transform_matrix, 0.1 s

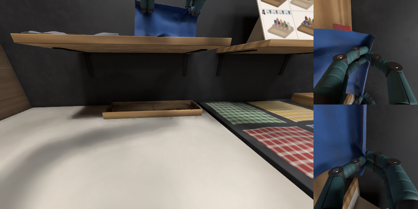R 666 -173 434, 97 2 -24, 24 0 97, 0, tips 0 -8 145, 12 6 147, -12 4 146. L 664 -14 434, 97 2 -24, 24 1 97, 0, tips 0 7 145, 12 -3 147, -12 -4 147. Base. Head -5 22. Camera 201 -8 250, 92 -8 -38, -9 -100 0
right matrix: -0.024 0.238 0.971 0.666 1.000 0.000 0.024 -0.173 0.005 0.971 -0.238 0.434; gripper: 0.000; thumb: 0.000 -0.008 0.145; index: 0.012 0.006 0.147; middle: -0.012 0.004 0.146
left matrix: -0.021 0.242 0.970 0.664 1.000 0.009 0.019 -0.014 -0.004 0.970 -0.242 0.434; gripper: 0.000; thumb: 0.000 0.007 0.145; index: 0.012 -0.003 0.147; middle: -0.012 -0.004 0.147
base: 0.000 0.000 0.000
head: -0.088 0.386

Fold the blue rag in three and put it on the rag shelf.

right matrix: -0.016 0.244 0.970 0.667 1.000 -0.002 0.017 -0.177 0.006 0.970 -0.244 0.430; thumb: 0.000 0.015 0.131; index: 0.012 -0.014 0.136; middle: -0.012 -0.014 0.136
left matrix: -0.024 0.243 0.970 0.666 1.000 0.010 0.022 -0.011 -0.004 0.970 -0.244 0.431; thumb: 0.000 -0.016 0.131; index: 0.012 0.018 0.135; middle: -0.012 0.016 0.136
